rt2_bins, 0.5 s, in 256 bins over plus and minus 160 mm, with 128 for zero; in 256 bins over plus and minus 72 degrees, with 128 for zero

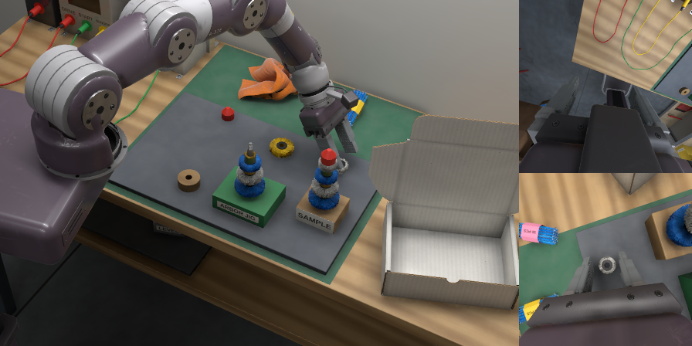R 475 -514 51, -16 -47 -87, -95 32 0, 47. L 459 243 317, 0 0 -100, 0 -100 0, 94. Base. Camera -748 -676 1229, 68 18 -71, 29 -96 3

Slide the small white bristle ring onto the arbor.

0 128 128 115 128 128 128 128 128 128 128 128 128 128 0 128 128 128
